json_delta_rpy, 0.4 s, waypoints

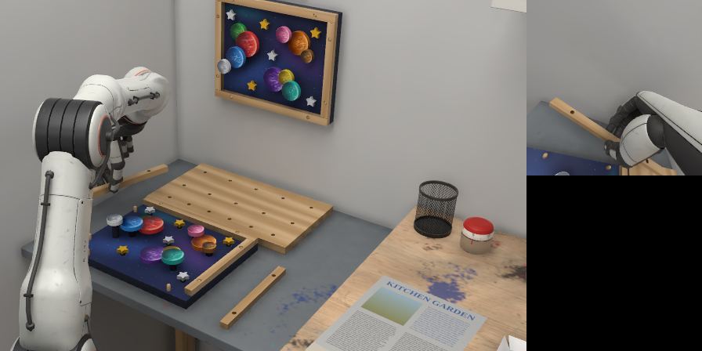R 582 389 102, -1 0 -100, 26 97 0, 13, tips 22 50 175, 33 84 178, 9 85 177, -14 61 79, -31 59 72. Base. Camera -470 -688 886, 75 47 -46, 55 -84 3

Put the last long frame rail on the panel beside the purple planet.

{"arm": {"position": {"x": -31.9, "y": -39.2, "z": 17.4}, "rotation": {"roll": -0.3, "pitch": 0.1, "yaw": -16.9}, "grip": 0.00, "thumb": {"thumb_x": 1.0, "thumb_y": 13.2, "thumb_z": -4.0}, "index": {"index_x": -1.1, "index_y": -7.5, "index_z": -2.3}, "middle": {"middle_x": -0.2, "middle_y": -6.2, "middle_z": -2.3}, "ring": {"ring_x": -0.2, "ring_y": 0.4, "ring_z": -0.3}, "little": {"little_x": 0.6, "little_y": 0.0, "little_z": 0.0}}, "base": {"forward": 0.0, "left": 0.1, "turn_left": 0.0}}
